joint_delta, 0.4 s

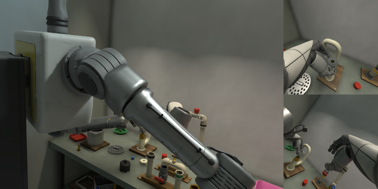R joints 27 53 -56 123 -15 -23 69, 568 -69 294, 47 48 -74, 53 52 67, 44, tips 14 21 134, 25 81 135, 7 81 135, -11 44 72. L joints 12 18 -39 110 -24 -83 116, 608 158 151, 53 -33 -78, -53 -85 0, 21, tips 14 -23 134, 17 -73 135, 7 -47 78, -11 -44 69. Torso joints 860. Base. Camera -202 -706 633, 65 72 -23, 75 -65 9

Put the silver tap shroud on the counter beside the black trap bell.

R500501500502500499500499t500500500i500499500m501500500r500499499 L475496482590476429475485t501482496i502517495m500500495r500500496 B500500500
